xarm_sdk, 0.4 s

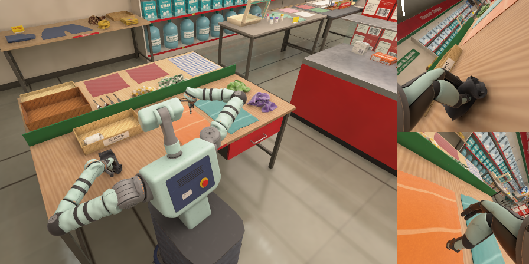R 535 -434 903, 0 0 -100, 70 -72 0, 59, tips 13 3 104, 18 75 106, 3 75 106. L 505 170 772, 15 -16 -98, -67 71 -22, 5, tips 13 -32 104, 17 -50 105, 4 -50 105. Base. Camera -509 396 1814, 58 -50 -64, -65 -76 0
right.set_servo_cartesian([535.2, -434.3, 902.7, 179.9, 0.2, 44.1])
right.set_gripper_position(626)
right.move_thumb(12.5, 3.4, 104.4)
right.move_index(17.7, 75.5, 105.6)
right.move_middle(3.2, 75.3, 105.6)
left.set_servo_cartesian([505.5, 169.6, 772.0, -167.2, 0.2, -136.9])
left.set_gripper_position(55)
left.move_thumb(12.9, -32.3, 104.1)
left.move_index(17.5, -50.1, 105.4)
left.move_middle(4.2, -50.1, 104.8)
base.move(0.0, 0.0, 0.0)

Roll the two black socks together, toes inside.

right.set_servo_cartesian([535.4, -434.4, 902.6, 179.9, 0.2, 44.1])
right.set_gripper_position(629)
right.move_thumb(12.6, 3.1, 104.4)
right.move_index(17.7, 75.7, 105.6)
right.move_middle(3.3, 75.5, 105.6)
left.set_servo_cartesian([506.7, 168.0, 778.4, -174.9, 0.0, -134.6])
left.set_gripper_position(5)
left.move_thumb(16.5, -61.7, 87.7)
left.move_index(16.2, -28.6, 95.2)
left.move_middle(4.1, -39.1, 100.1)
base.move(0.0, -0.2, 0.0)
